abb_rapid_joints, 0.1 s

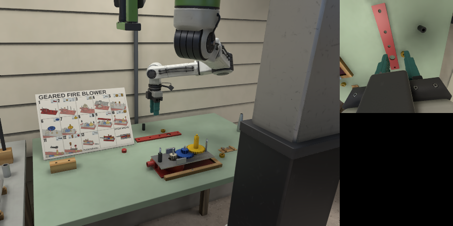R joints 59 74 -107 111 68 -81 -33, 804 -67 139, 0 0 -100, 100 0 0, 36. Torso joints 566. Base. Camera -427 461 609, 84 -42 -33, -44 -90 4
MoveAbsJ [58.6,73.5,-107.2,111.0,68.2,-80.6,-33.4], vmax, fine, tool0;
g_MoveTo 35.8;
Set_torso [566.1];
Set_base [0.0,0.0,0.0];

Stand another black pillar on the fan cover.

MoveAbsJ [58.7,73.5,-107.2,111.1,68.2,-80.5,-33.5], vmax, fine, tool0;
Set_base [20.0,12.0,0.0];
